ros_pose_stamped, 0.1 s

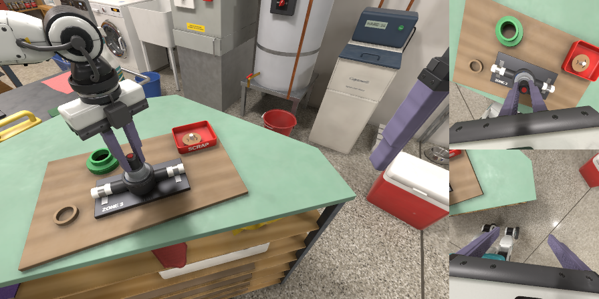R 356 -259 250, 0 0 -100, 0 -100 0, 128. L 452 234 108, 0 0 -100, 81 -58 0, 25. Base. Camera 151 6 456, 71 5 -70, 7 -100 0
right_pose: {position: {x: 0.3562, y: -0.2594, z: 0.2504}, orientation: {x: -1.000, y: 0.001, z: 0.000, w: 0.000}}
right_gripper: {position: 0.1280}
left_pose: {position: {x: 0.4518, y: 0.2336, z: 0.1084}, orientation: {x: 0.889, y: 0.457, z: 0.001, w: 0.000}}
left_gripper: {position: 0.0249}
base: {forward: 0.0000, left: 0.0000, turn_left: 0.000}

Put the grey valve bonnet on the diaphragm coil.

right_pose: {position: {x: 0.3563, y: -0.2594, z: 0.2504}, orientation: {x: -1.000, y: 0.001, z: 0.000, w: 0.000}}
left_pose: {position: {x: 0.4517, y: 0.2336, z: 0.1074}, orientation: {x: 0.889, y: 0.458, z: 0.000, w: 0.000}}
left_gripper: {position: 0.0379}
base: {forward: -0.0002, left: 0.0000, turn_left: 0.000}
